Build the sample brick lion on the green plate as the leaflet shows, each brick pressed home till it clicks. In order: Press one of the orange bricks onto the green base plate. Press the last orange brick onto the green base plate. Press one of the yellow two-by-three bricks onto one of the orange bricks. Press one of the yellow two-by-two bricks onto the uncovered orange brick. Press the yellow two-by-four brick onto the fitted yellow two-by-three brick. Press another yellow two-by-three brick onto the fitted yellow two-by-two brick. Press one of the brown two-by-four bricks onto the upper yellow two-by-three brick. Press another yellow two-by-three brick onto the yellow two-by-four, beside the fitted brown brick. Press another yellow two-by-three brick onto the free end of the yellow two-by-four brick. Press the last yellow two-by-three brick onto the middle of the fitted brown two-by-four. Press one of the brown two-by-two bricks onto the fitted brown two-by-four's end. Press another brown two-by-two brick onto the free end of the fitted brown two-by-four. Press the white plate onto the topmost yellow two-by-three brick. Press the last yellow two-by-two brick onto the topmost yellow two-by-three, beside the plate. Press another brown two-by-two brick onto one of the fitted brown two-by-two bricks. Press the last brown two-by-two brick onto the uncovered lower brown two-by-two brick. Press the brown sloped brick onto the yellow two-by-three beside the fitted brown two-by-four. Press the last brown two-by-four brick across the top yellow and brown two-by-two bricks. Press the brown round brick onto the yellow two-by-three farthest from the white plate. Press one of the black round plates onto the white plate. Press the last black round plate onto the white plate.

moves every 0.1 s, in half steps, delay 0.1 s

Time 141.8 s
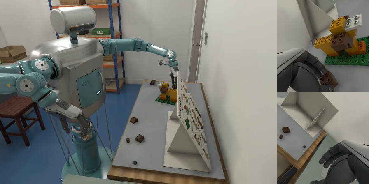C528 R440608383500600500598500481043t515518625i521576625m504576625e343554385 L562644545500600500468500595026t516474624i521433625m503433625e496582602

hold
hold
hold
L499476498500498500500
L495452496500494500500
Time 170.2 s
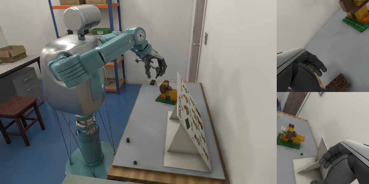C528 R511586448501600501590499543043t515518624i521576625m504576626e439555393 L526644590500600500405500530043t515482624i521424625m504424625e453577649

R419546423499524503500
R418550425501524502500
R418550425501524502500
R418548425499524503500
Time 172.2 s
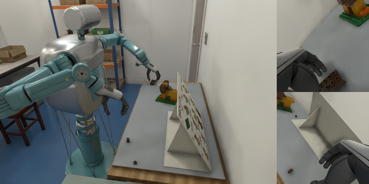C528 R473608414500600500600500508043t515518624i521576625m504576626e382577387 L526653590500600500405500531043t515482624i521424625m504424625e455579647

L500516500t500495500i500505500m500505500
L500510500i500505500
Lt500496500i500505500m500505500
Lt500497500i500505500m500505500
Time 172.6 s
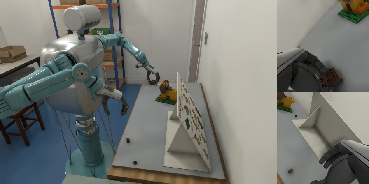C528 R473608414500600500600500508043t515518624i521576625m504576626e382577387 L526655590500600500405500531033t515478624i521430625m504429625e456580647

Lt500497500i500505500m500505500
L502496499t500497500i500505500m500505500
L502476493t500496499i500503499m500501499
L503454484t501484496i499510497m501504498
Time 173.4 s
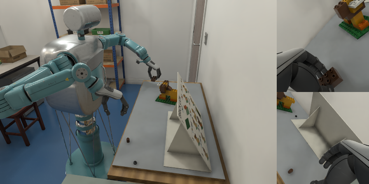C528 R473608414500600500600500508043t515518624i521576625m504576626e382577387 L529639576500600500406500534026t515475624i521434625m504434625e462579644

L520442404500506500500e576498455
L522442403500506500500t503471490e577496446
L524442402500506500500e576494440
L522442403500506500500e573492433
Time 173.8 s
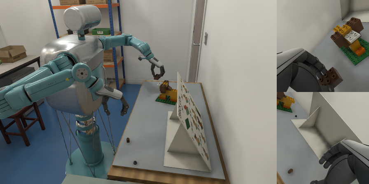C528 R473608414500600500600500508043t515518624i521576625m504576626e382577387 L533628558500600500407500537026t515475624i521434625m504434625e478579633

L522444403499506498500e568486430
L522446405499508498500
L522454409
L519464414499506498500
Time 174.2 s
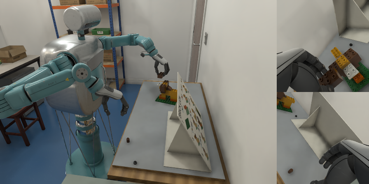C528 R473608414500600500600500508043t515518624i521576625m504576626e382577387 L538617537501600500409500542026t515475624i521434625m504434625e492575617

L516494430
L511522448500504500500
L506540473
L503538491497502499500
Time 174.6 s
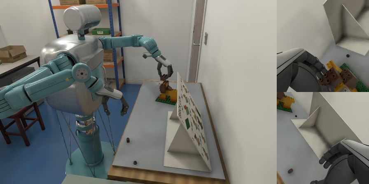C528 R473608413500600500600500508043t515518624i521576625m504576626e382577387 L540619526501600500410500544026t515475624i521434625m504434625e497577607

L500526500
hold
hold
hold
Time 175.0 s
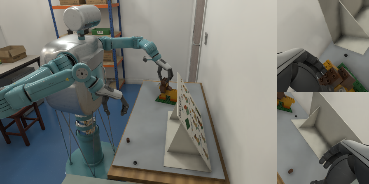C528 R473608413500600500600500508043t515518624i521576625m504576626e382577387 L540623525501600499411501545026t515475624i521434625m504434625e497579608

L501502497500498500500
L503504497
L501504497503498501500
hold
L500500500500500500500
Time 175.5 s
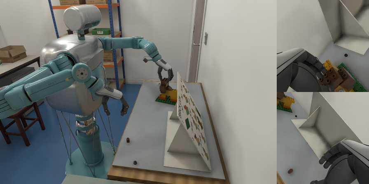C528 R473608413500600500600500508043t515518624i521576625m504576626e382577387 L540623525500600500410500543026t515475624i521434625m504434625e497579606

hold
hold
L500498500
L500498500497500499500
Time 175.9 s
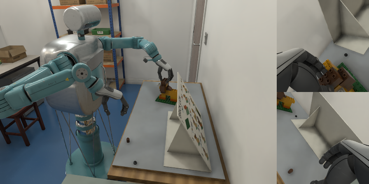C528 R473608414500600500600500508043t515518624i521576625m504576626e382577387 L540623525501600500410501544026t515475624i521434625m504434625e497579607

hold
hold
hold
L500504500
L500508500
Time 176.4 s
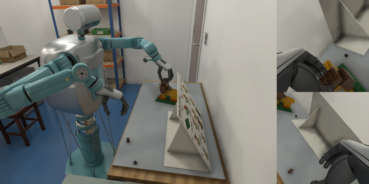C528 R473608413500600500600500508043t515518624i521576625m504576626e382577387 L540623525501600499410502544026t515475624i521434625m504434625e497580607

L500512500e500498500
L500514500
L500520500
L500526500
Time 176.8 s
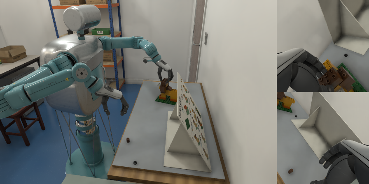C528 R472608414501600500600499508043t515518624i521576625m504576626e382577387 L540624525502600498410502544026t515475624i521435625m504434625e497579607

L500530500
L501532502
L500530500
hold
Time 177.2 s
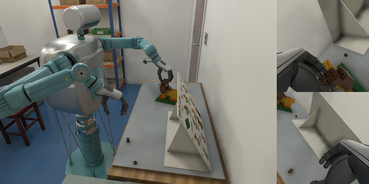C528 R472608414501600500600499508043t515518624i521576625m504576626e382577387 L540625525502600498410503543025t515475624i521435625m504434624e497580607

hold
hold
L501514502
L501504502
L500502500
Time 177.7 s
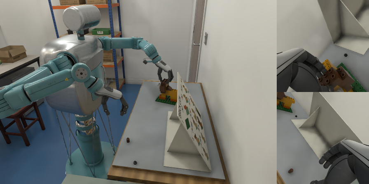C528 R472609414500600500600500508043t515518624i521576625m504576626e382577387 L541625525502600498410502543026t515475624i521435625m504434625e497580607

Lt502477494i499514496m500507498
L500502500t501492498i500505499m500502499
L500500500t500501500i500499500m500499500
Lt500501500
R500500500 L498494501t500502500i500499500m500498500
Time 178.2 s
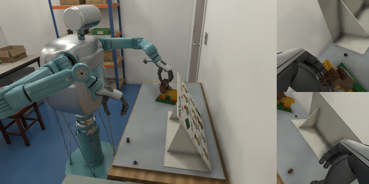C528 R473608413500600500600500508043t515518624i521576625m504576626e382577387 L541625525501600499410502544030t515478624i521433625m504433625e497580607

L494472494t500502500i500498500m500498500
L490450480t500505500i500494500m500494500
L479456460t500503500i500493500
L472472450i500495500
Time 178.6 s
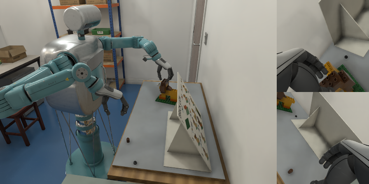C528 R472608414500600500600500508043t515518624i521576625m504576626e382577387 L538617521501600499410502543039t515481624i521428625m504428625e499577604

L479488467m500498500
L492496488e503490491
hold
Lt501499500
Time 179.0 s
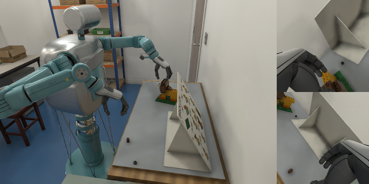C528 R473608414500600500600500508043t515518624i521576625m504576626e382577387 L535616516501600499410502543041t514481624i521426625m504426625e500575600

hold
hold
Lt500501501i500498501m500501500
Lt500508502i499490502m500509497
Lt500518501i497480501m501522480
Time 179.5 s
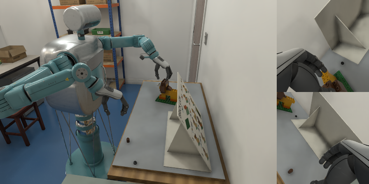C528 R473608414500600500600500508043t515518624i521576625m504576626e382577387 L535616516501600499410502544043t515483625i521422626m504428624e500575600

Lt500526499i495474498m502528461
Lt500524497i495479496m502520456
Lt500515497i497489497m501508472
Lm501502490
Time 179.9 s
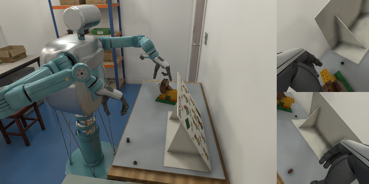C528 R473608413500600500600500508043t515518624i521576625m504576626e382577387 L535616516501600499410502544069t515510624i515396624m506457578e500575600

Lm500500496
hold
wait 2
L490518488t500489502i500511502
L480536477498494501500t500484501i500517499
